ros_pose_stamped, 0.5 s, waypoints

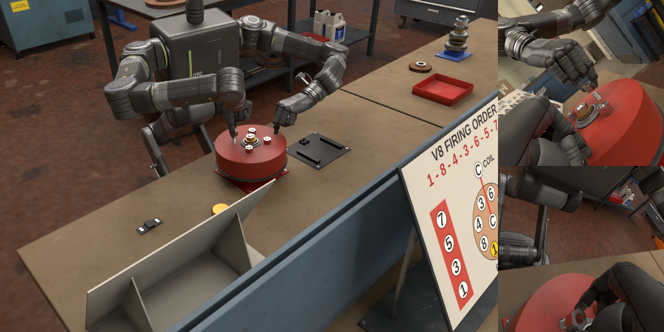R 455 -116 970, 1 0 -100, -77 63 -1, 8, tips 15 31 124, 15 63 125, 6 45 63, -10 42 56, -22 41 51. L 491 22 939, 1 -48 -88, -1 88 -48, 0, tips 21 -44 81, 17 -48 125, 6 -44 74, -10 -40 66, -22 -39 60. Base. Camera 1424 -686 1639, -69 44 -58, 55 83 -3
right_pose: {position: {x: 0.4554, y: -0.1157, z: 0.9698}, orientation: {x: -0.428, y: 0.904, z: -0.003, w: 0.002}}
right_gripper: {position: 0.0076}
right_thumb: {thumb_x: 0.0152, thumb_y: 0.0314, thumb_z: 0.1238}
right_index: {index_x: 0.0153, index_y: 0.0626, index_z: 0.1251}
right_middle: {middle_x: 0.0062, middle_y: 0.0454, middle_z: 0.0630}
right_ring: {ring_x: -0.0103, ring_y: 0.0422, ring_z: 0.0560}
right_little: {little_x: -0.0218, little_y: 0.0415, little_z: 0.0507}
left_pose: {position: {x: 0.4912, y: 0.0218, z: 0.9387}, orientation: {x: -0.004, y: 0.969, z: -0.249, w: 0.004}}
left_gripper: {position: 0.0000}
left_thumb: {thumb_x: 0.0211, thumb_y: -0.0444, thumb_z: 0.0807}
left_index: {index_x: 0.0171, index_y: -0.0482, index_z: 0.1246}
left_middle: {middle_x: 0.0058, middle_y: -0.0438, middle_z: 0.0742}
left_ring: {ring_x: -0.0099, ring_y: -0.0403, ring_z: 0.0659}
left_little: {little_x: -0.0221, little_y: -0.0387, little_z: 0.0599}
base: {forward: 0.0000, left: 0.0000, turn_left: 0.000}

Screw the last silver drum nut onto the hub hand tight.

right_pose: {position: {x: 0.4556, y: -0.1157, z: 0.9699}, orientation: {x: -0.428, y: 0.904, z: -0.003, w: 0.002}}
right_gripper: {position: 0.0000}
right_thumb: {thumb_x: 0.0162, thumb_y: 0.0420, thumb_z: 0.1208}
right_index: {index_x: 0.0165, index_y: 0.0525, index_z: 0.1221}
right_middle: {middle_x: 0.0062, middle_y: 0.0455, middle_z: 0.0630}
right_ring: {ring_x: -0.0106, ring_y: 0.0421, ring_z: 0.0561}
right_little: {little_x: -0.0211, little_y: 0.0407, little_z: 0.0512}
left_pose: {position: {x: 0.4909, y: 0.0218, z: 0.9376}, orientation: {x: -0.004, y: 0.969, z: -0.248, w: 0.003}}
left_thumb: {thumb_x: 0.0217, thumb_y: -0.0446, thumb_z: 0.0808}
left_index: {index_x: 0.0171, index_y: -0.0465, index_z: 0.1237}
left_middle: {middle_x: 0.0058, middle_y: -0.0438, middle_z: 0.0741}
left_ring: {ring_x: -0.0100, ring_y: -0.0399, ring_z: 0.0664}
left_little: {little_x: -0.0221, little_y: -0.0388, little_z: 0.0598}
base: {forward: -0.0007, left: -0.0003, turn_left: 0.000}
